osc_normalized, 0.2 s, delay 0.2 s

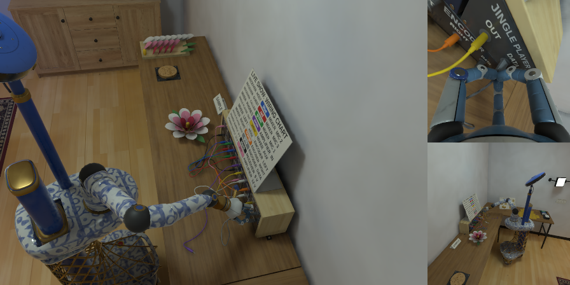R 613 -381 132, 70 -31 -64, -8 -93 37, 0, tips 0 -11 133, 4 1 131, -9 4 133. Base. Camera 27 -902 1430, 38 56 -74, 86 -51 5

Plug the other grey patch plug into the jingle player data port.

[0.009, 0.001, -0.006, -0.075, 0.022, -0.004, 1.00, 0.000, 0.000, 0.000, 0.000, 0.000, 0.000, 0.000, 0.000, 0.000, 0.000, 0.000, 0.000]
